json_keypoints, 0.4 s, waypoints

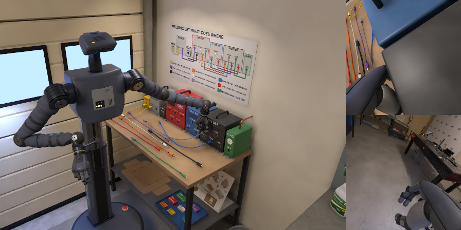R 289 -200 985, 16 11 -98, 86 -50 9, 23, tips 15 28 124, 24 66 125, 6 66 125, -10 40 66, -21 39 59. L 216 722 941, 41 11 -90, 90 9 42, 24, tips 15 -27 125, 24 -66 126, 6 -66 125, -10 -40 62, -22 -40 56. Base. Camera 1451 -596 1938, -70 57 -44, 62 78 3
{"right": {"points": [269.5, -212.7, 1102.3, 270.5, -189.0, 982.7, 307.6, -210.5, 986.5], "thumb": [15.0, 27.7, 124.3], "index": [23.9, 66.0, 125.0], "middle": [6.5, 65.6, 125.0], "ring": [-9.7, 40.1, 66.1], "little": [-21.5, 39.3, 59.4]}, "left": {"points": [166.2, 708.9, 1049.2, 235.5, 723.5, 949.9, 196.2, 719.6, 931.5], "thumb": [14.9, -27.4, 124.5], "index": [24.1, -66.2, 125.8], "middle": [5.7, -65.7, 125.3], "ring": [-9.8, -39.9, 61.7], "little": [-21.9, -39.9, 55.5]}, "base": [0.0, 0.0, 0.000]}

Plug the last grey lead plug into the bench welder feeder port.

{"right": {"points": [269.6, -212.6, 1102.3, 270.5, -188.9, 982.7, 307.7, -210.5, 986.5], "thumb": [15.5, 27.0, 124.0], "index": [23.9, 66.1, 125.0], "middle": [6.6, 65.4, 125.0], "little": [-21.5, 39.6, 58.8]}, "left": {"points": [163.4, 706.5, 1056.1, 232.9, 721.1, 956.9, 193.2, 717.3, 938.3], "thumb": [15.1, -27.5, 124.5], "index": [24.1, -66.3, 125.8], "middle": [6.7, -65.7, 125.3], "ring": [-9.8, -39.8, 66.0], "little": [-21.5, -39.7, 58.3]}, "base": [0.1, 0.0, 0.000]}
